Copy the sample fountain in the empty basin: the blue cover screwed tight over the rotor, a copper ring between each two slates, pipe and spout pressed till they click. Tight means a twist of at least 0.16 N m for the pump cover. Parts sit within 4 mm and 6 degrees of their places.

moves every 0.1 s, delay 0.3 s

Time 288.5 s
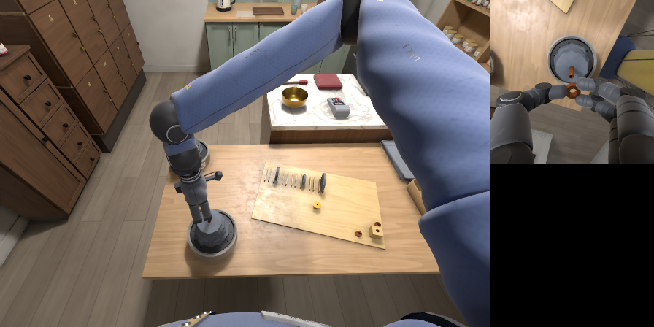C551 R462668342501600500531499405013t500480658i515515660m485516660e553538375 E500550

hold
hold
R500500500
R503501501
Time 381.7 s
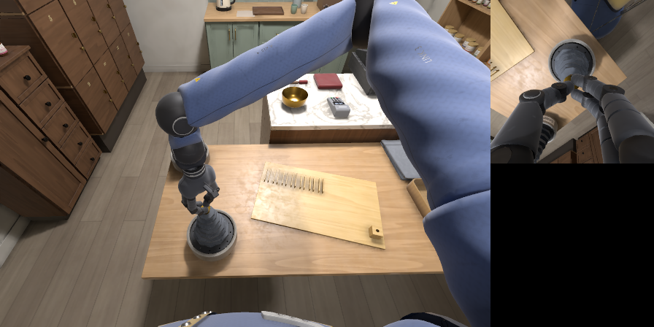C551 R464663343500600500425500434000t500493676i515506678m485508678e559539375 E500550

R499503499
R499505499t500503499i500497499m500498499
R499507499t500506497i500495498m500496498
R499509499
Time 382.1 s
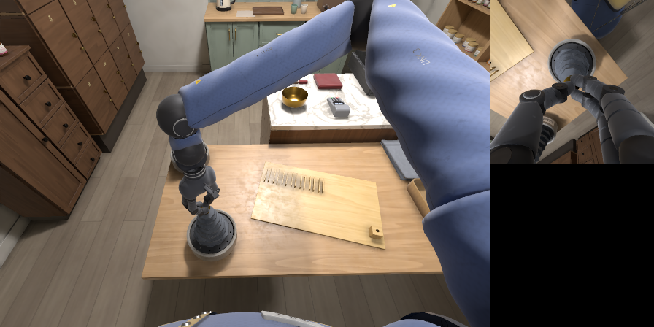C551 R464665343500600500425500434000t500494676i515506678m485508678e559540375 E500550

R499499499t500506498
R499499499
hold
hold
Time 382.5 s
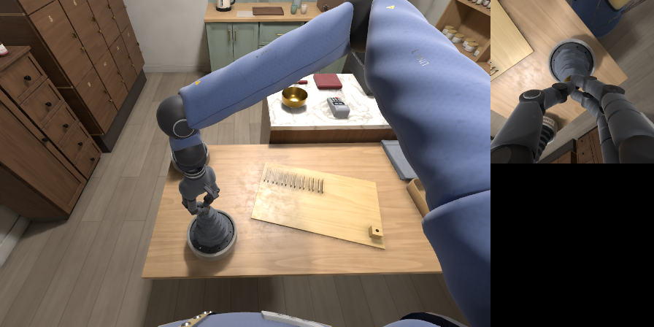C551 R464665344500600500425500434000t500494675i515506677m485507677e559540375 E500550

hold
Rm500498499
Rt500505498
R499494499t500498500i500502500m500504501
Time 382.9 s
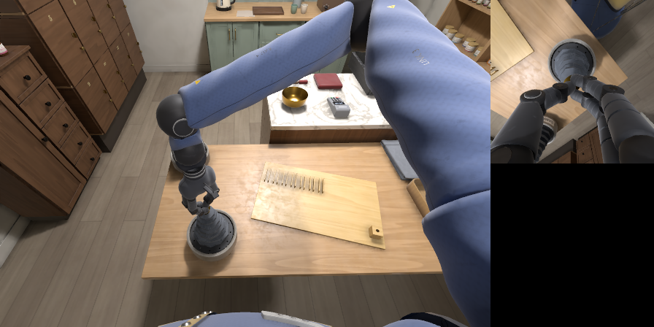C551 R464665343500600500425500434000t500495675i515506677m485507677e559540375 E500550

R499486499t500479502i500519502m500520502e501483498
R500477499t500464502i500536502m500537502e499462495
R503471499t500461501i500541500m500532501e502459493
R514473501t500471499m500527499
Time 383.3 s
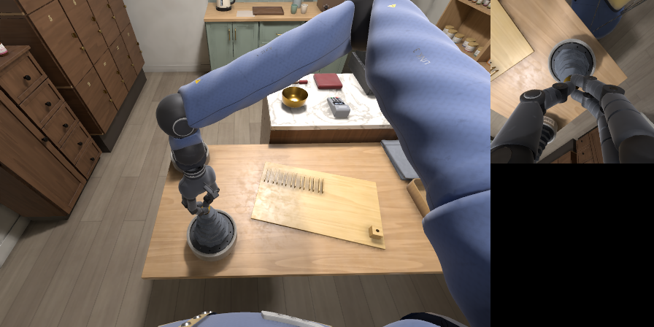C551 R464663343500600500425500434000t500490676i515510678m485512678e559537374 E500550

R529481504
R541492507
R546499508
R547502507e550500492
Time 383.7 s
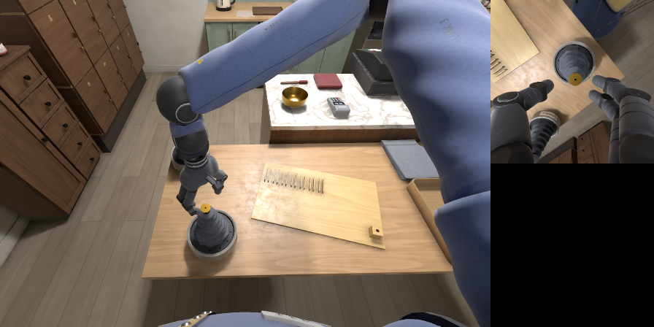C551 R471653344500600500425500434076t500450677i515549678m485548678e566524373 E500550

R546503507e550499490
R545502507e549500488
R545502507e550502486
R541502506e545503486
